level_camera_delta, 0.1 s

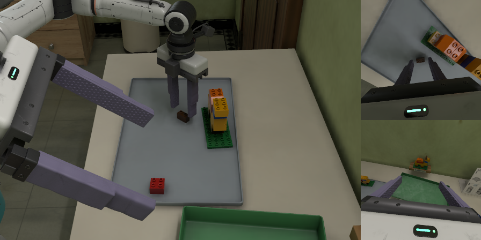R -52 335 343, 79 61 4, 6 0 -100, 128. L -11 727 924, 0 100 0, 74 0 -68, 50. Base. Camera 774, -2 64 77, 100 3 0

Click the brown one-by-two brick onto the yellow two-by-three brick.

R500500500 L500515500500500500500 B500500500
